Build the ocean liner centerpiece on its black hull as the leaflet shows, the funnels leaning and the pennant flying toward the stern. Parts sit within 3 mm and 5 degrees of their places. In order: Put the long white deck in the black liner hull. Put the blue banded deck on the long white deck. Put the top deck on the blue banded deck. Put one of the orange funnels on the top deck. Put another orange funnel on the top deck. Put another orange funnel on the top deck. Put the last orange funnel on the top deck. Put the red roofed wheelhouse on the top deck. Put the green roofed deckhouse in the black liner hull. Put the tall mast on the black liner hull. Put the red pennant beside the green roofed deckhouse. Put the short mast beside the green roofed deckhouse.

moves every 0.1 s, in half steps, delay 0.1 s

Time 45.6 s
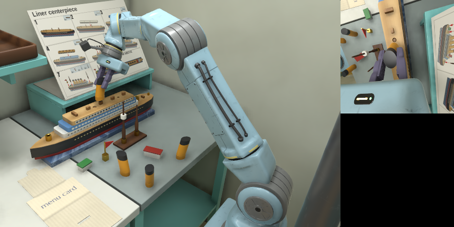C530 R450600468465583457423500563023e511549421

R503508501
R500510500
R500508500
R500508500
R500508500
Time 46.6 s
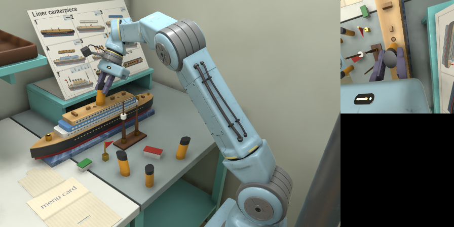C530 R451605468465583457423500563023e510550421

hold
R500502500500500500510
R498502501500500500509
hold
hold
hold
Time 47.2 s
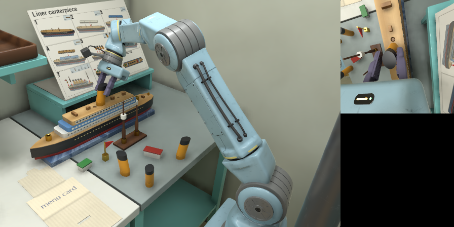C530 R451606468465583457423500563032e510550421

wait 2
R502494506
R504486511
R509474516
R514462517
R521454512
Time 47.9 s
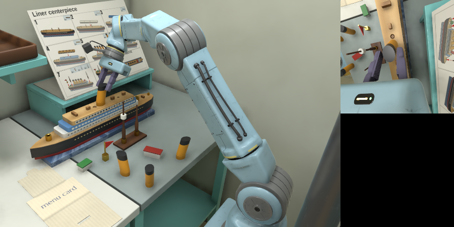C530 R452600471465583457423500563032e512550423

R525452500500500500505
R531450471
R537450446
R541458427500498500500
R545470420500494500500
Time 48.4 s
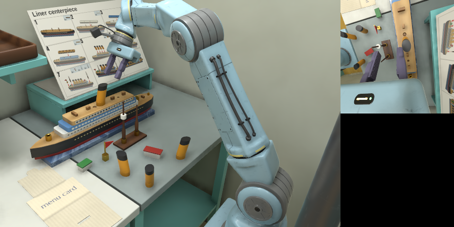C530 R462587462465583457422500563037e522540414

R550486414500486500500
R553498411500482500500
R551512412499478498500
R549522412499476498500
R548534415499476498500
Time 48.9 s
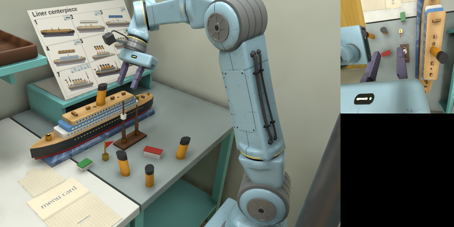C530 R475588438472583452413500550037e538529399

R548544421502476499500
R545556426502476499500
R543562431499476498500
R539570439499476498500
R534576443501476497500
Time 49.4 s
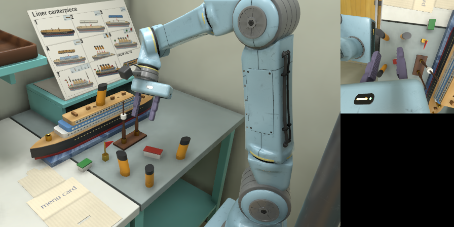C530 R487604418484583447404500529037e548526393

R531578452502478499500
R527574462500480500500
R517556475499484498500
R508536487499490498500
R504516494
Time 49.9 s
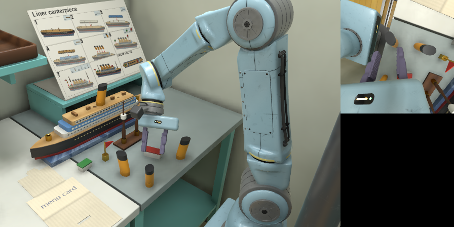C530 R493621409493584445401501513037e543527394

hold
hold
hold
R499504498
R498508494
R496514489501500502500
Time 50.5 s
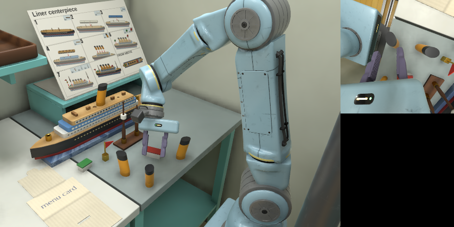C530 R493622409494584446401501513037e543527394

R495520485
R496528482
R496532480502500499500e479506494
R498530480e479506492
R499526484
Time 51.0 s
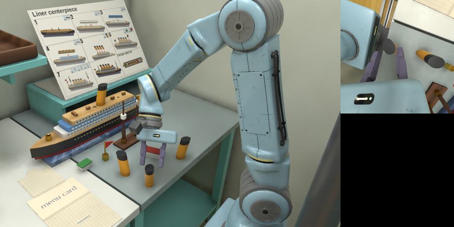C530 R492628404493584446401500512037e539528393

R503520489
R503512491500500500463
R503504495
R502502499
hold
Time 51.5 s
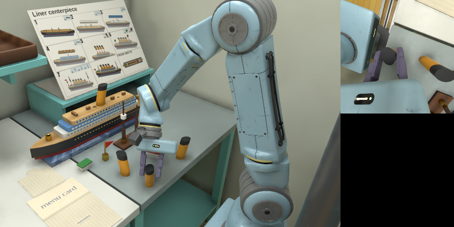C530 R492632402493584446401500512024e537529393

hold
hold
hold
R500494500500498500500
R501482502500494500500
R499464511500482500500
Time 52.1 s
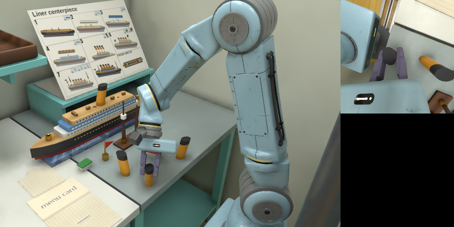C530 R492630402494584446401500510023e539528392

R499452521500466500500
R496448533500454500500
R493448542500448500500
R491450549499444498500
R490452554499442498500
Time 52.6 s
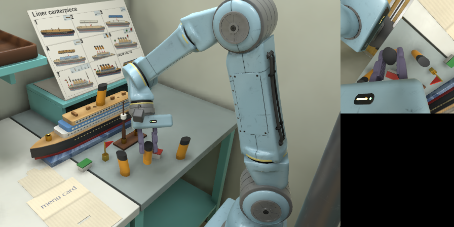C530 R491616411517584449405500469023e536529394

R491458558498442501500
R490462560498442501500
R489464563499444498500
R486466566500442500500
R487470570500442500500
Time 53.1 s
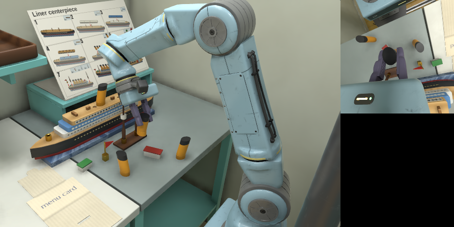C530 R488605428541584464434500425023e528533400

R487474570500442500500
R485478570500444500500
R484480573500444500500
R484482575502442499500
R484484575502442499500
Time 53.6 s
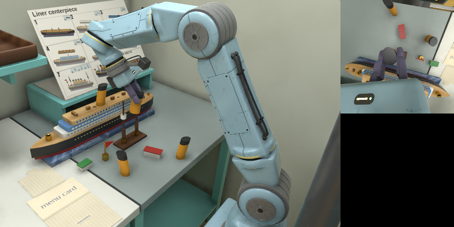C530 R484599447554584491482500402023e522537406

R483488575500444500500
R481492576500444500500
R481494576500442500500
R479498576500442500500
R479502576503442501500
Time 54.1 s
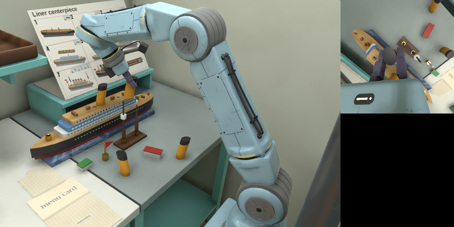C530 R479597468552583519535500406023e518541411

R479506576503444501500
R479510570501444502500
R479516566500448500500
R485516545501462502500
R490516527501476502500
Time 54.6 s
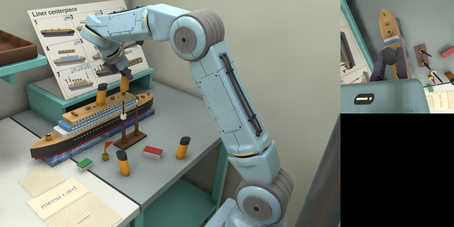C530 R474599486538583541573500432023e519542416

R497508509501488502500
R499502503
hold
hold
R500502500
R501506502
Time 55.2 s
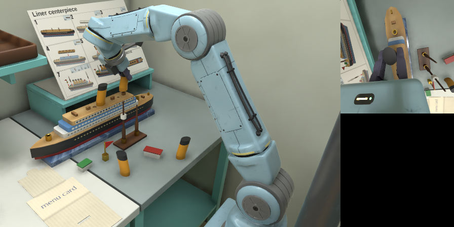C530 R474600487535583543577501436023e520542416

R503510501
R503510501
R500508500
R500508500
R500508500
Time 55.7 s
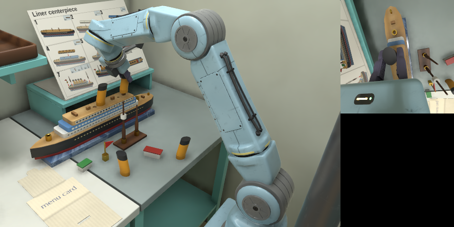C530 R474603487535583543577501436023e519542416

R500510500
R500510500
R500510500
R500510500
R500506500
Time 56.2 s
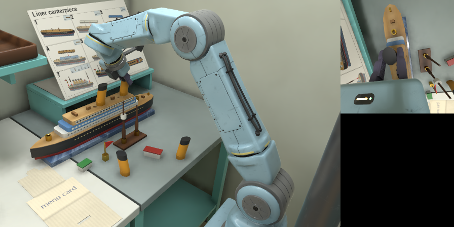C530 R474605487535583543577501436023e519542417

hold
hold
R502504499499500498510
R502504499499500498509
R502504499
hold
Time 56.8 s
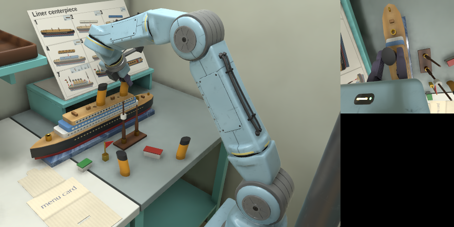C530 R474606487535583543577500436032e519542417

hold
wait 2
R498492494
R496484489
R490470482500498500500
R484460476500496500505
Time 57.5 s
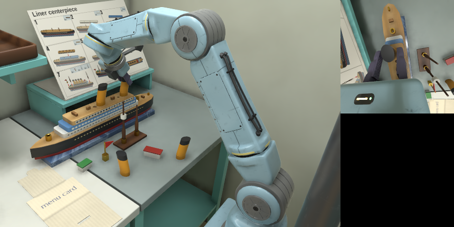C530 R473602485535583543577500436032e519542415

R486456465500488500500
R493462454500476500500
R502472436498460501500
R511482423496450501500
R517492417496446501500
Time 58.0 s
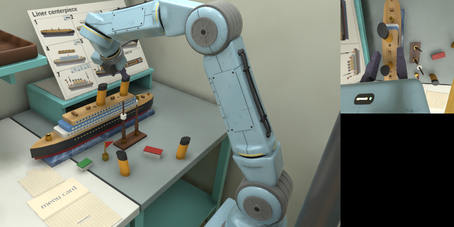C530 R472593470521584550592500461037e531533405

R518502414498444501500
R518510414498444501500
R518518412496444501500
R516524415496444499500
R517530417496444499500
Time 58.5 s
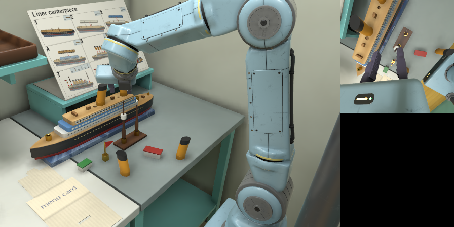C530 R477597447493585552599500513037e551526390

R517538418496444499500
R516542419496444499500
R513550424497444499500
R514556428497446499500
R513562437497446497500
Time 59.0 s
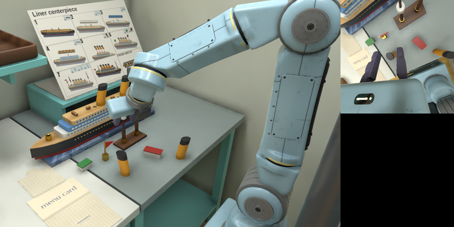C530 R481609425470587540579499562037e564524382

R510560448497450497500
R508548466497462499500
R504532480497476499500
R501516491
R499506498
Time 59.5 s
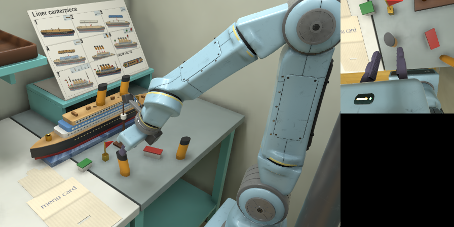C530 R483620416461588528556499583037e564524383

hold
hold
R496504501
R494508502
R491514505498500501500
R487522506
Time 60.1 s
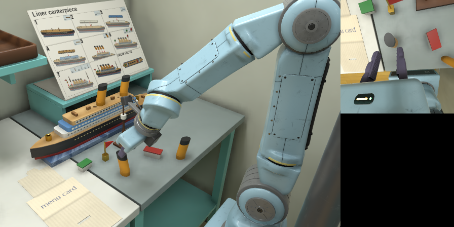C530 R482621417461588527556499583037e561524384

R484530509
R484532509
R486532509
R485530507
R489520504
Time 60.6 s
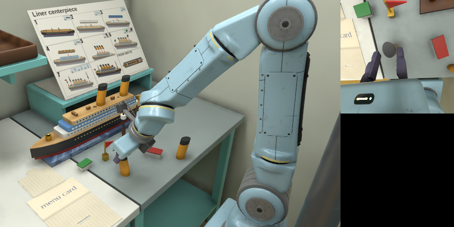C530 R478630419461588527556500583037e550526389

R492512501500500500463
R496506499
hold
R500500500
hold
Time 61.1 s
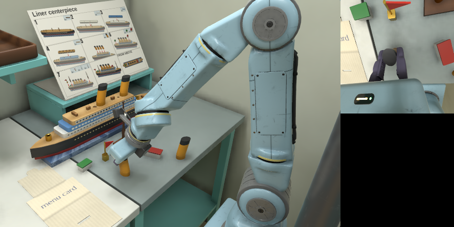C530 R476632419461588527557500582023e548526390

hold
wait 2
R500492500
R504480499500502500500
R515458499505508503500
R528438501511516503500
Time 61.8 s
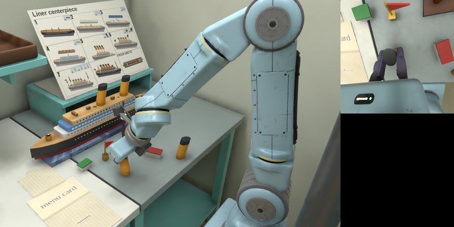C530 R477629419461588528558500582023e553525388

R541422503515524506500
R549412509517532507500
R553408521518538509500
R547408533518544511500
R535414548516550510500
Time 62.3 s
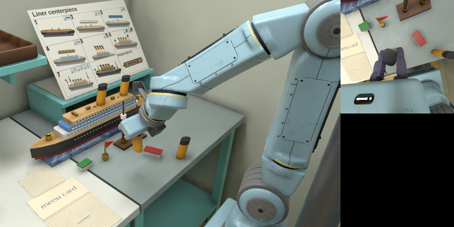C530 R489606422466580550578494562023e576525376

R520426561511554509500
R500444578506556506500
R484462585501556502500
R467482591496556499500
R457496592492556501500
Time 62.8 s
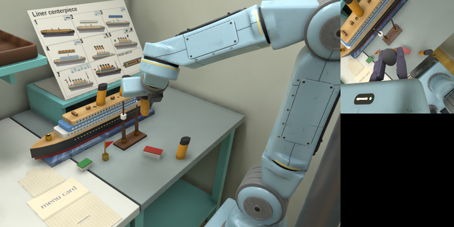C530 R491590441492575566599497515023e563524382

R450508590490554501500
R446516587490554503500
R443522582489554506500
R440528579488552508500
R441532572486550509500
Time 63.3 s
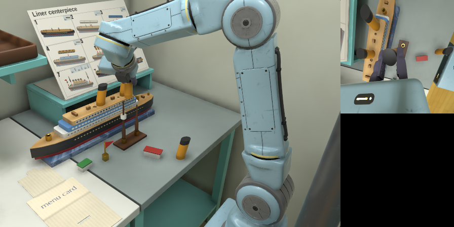C530 R476594465521582553593499464023e533532405

R447534562486546509500
R462528544490536508500
R475520527494522506500
R491508511
R497502503500502500500
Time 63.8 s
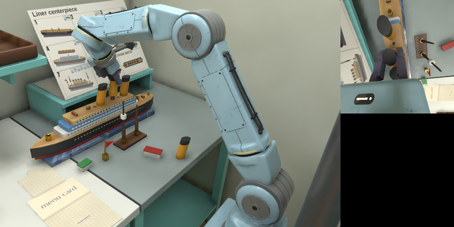C530 R466601477531588536577500436023e519542417

hold
hold
hold
R502502499
R503506501
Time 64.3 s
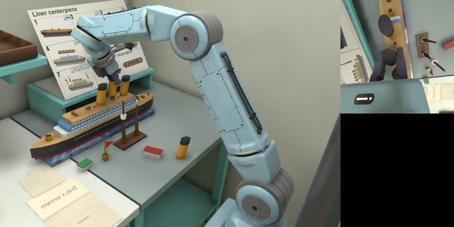C530 R466601477531588537577500436023e519543417

R501508502
R500508500
R499508498
R500508500
R500510500
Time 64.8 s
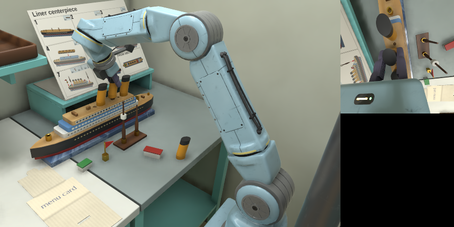C530 R466603477531588537577500436023e519543417

R500510500
R500510500
R500510500
R500506500
hold
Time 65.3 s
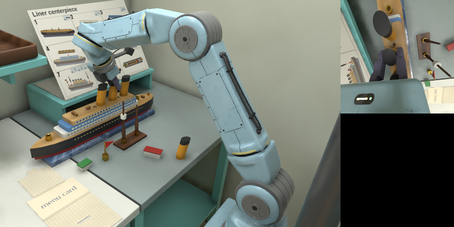C530 R466605477531588537577500436023e518543418

hold
R502502499500500500510
R502502499500500500509
hold
R500500500
hold
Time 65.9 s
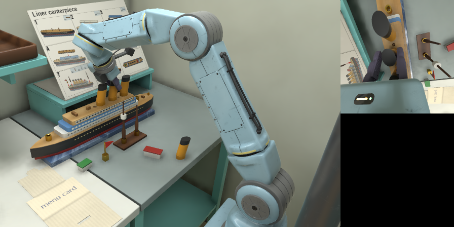C530 R466606477531588537577500436033e519543418

hold
hold
hold
R499492496
R497484490
R492470484
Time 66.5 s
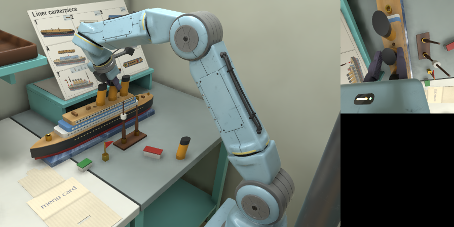C530 R466604476531588537577500436032e519542417

R489460480500502500500
R493458479500512500500
R504462480499524498505
R520474479499538498500
R534482481501550497500
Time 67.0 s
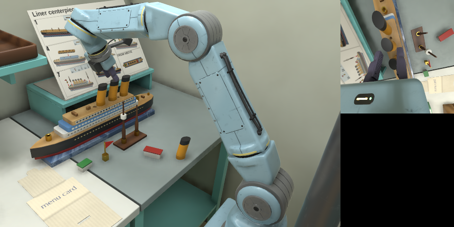C530 R466594471537588531564500423037e518542414

R540488481501554497500
R541494478501554497500
R546496479499554498500
R544498479499554498500
R544500479499556498500
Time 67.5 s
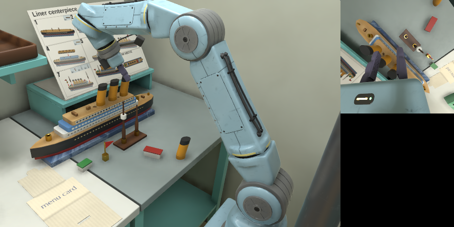C530 R478592465548587509518500402037e519541413

R542502480501554497500
R542504480499554498500
R541504478499554498500
R540506481499556498500
R539506479499554498500
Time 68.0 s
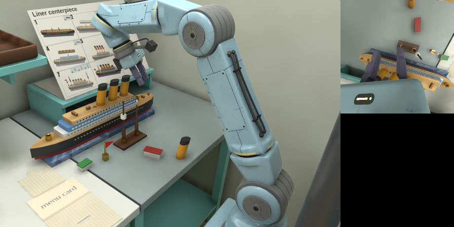C530 R489593459548586484467500406037e525538413

R539508479499554498500
R537510479499554498500
R536512482499554498500
R536512482497554499500
R534514482498554501500
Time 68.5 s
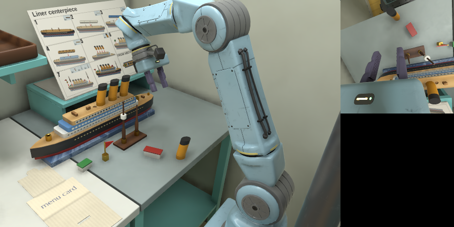C530 R499596454534586461424500435037e532534412

R532516483500554500500
R532516481499554498500
R534516482497554499500
R533518485498554501500
R531520486500554500500
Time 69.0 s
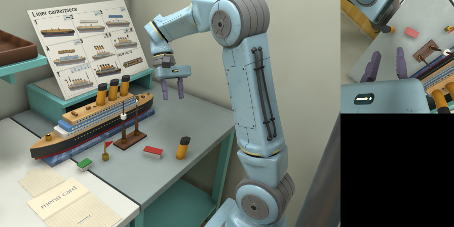C530 R508601449510585448402500481037e541531408

R529522486499554498500
R529524486500554500500
R528526489498554501500
R528526489498554501500
R525528492500554500500
